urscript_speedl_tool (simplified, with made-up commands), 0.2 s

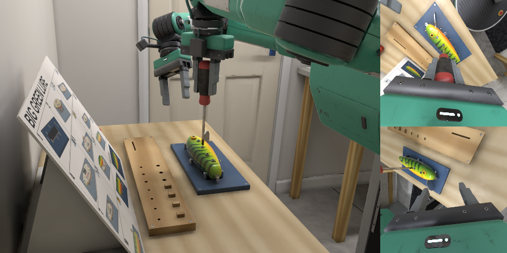R -31 276 992, 13 86 -49, -68 44 59, 70. L 41 205 824, 0 100 0, 82 0 -58, 29. Base. Camera 387, 1 34 94, 100 -3 0

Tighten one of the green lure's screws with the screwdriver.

right: speedl(in_tool([0.000, 0.000, 0.000, 0.00, 0.00, 0.00]), a=5)
right: rq_move(92)
left: speedl(in_tool([0.001, 0.006, 0.000, 0.01, 0.02, -2.23]), a=5)
left: rq_move(212)
set_base([0.000, 0.000, 0.00])
